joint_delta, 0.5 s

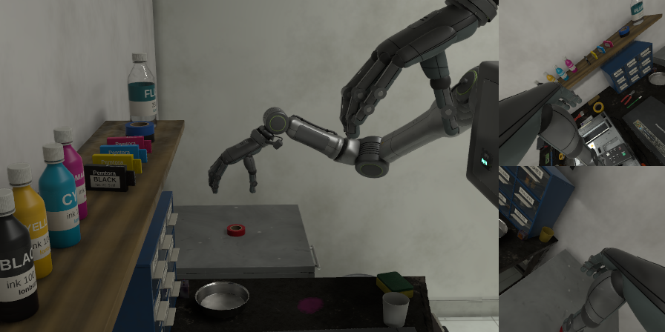R joints 29 43 88 44 -73 -7, 730 -487 203, 10 -5 -99, 97 23 9, 100, tips 18 -4 148, 25 115 149, 5 114 149, -15 115 145, -33 114 127. L joints 21 136 124 119 -53 37, 449 407 624, 0 0 -100, -100 0 0, 114, tips 18 13 147, 25 -124 148, 5 -124 149, -15 -125 145, -33 -123 122. Torso joints 745. Camera 635 1172 811, 3 -95 -31, -100 -3 0

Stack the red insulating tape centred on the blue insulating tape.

R471502303534658428499t500501500i500500500m500500500r500500500l499501499 L499501500500500499500
